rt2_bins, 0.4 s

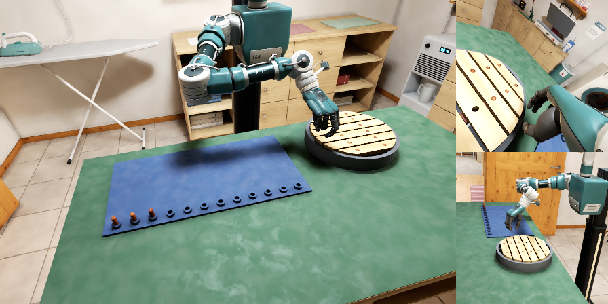R 502 77 112, 6 6 -100, 94 33 8, 27, tips 15 26 124, 24 68 125, 6 68 125, -10 40 65, -22 39 59. Base. Camera 1127 -379 586, -78 17 -61, 24 97 -4

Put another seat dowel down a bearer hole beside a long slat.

0 144 51 128 127 131 105 182 128 128 128 128 128 128 128 128 128 128 128 128 128 128 128 128 128 128
